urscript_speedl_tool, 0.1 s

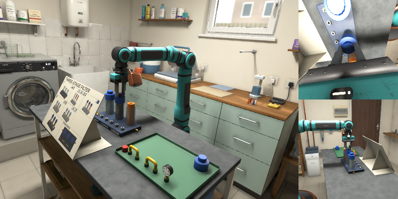R -145 332 1074, 0 100 0, 71 0 71, 34. Base. Camera 1378, 2 31 95, 100 -7 0

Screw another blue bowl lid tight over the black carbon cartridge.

speedl(in_tool([0.000, 0.000, 0.000, 0.01, -0.01, 1.95]), a=5)
rq_move(254)
set_base([0.000, 0.000, 0.00])
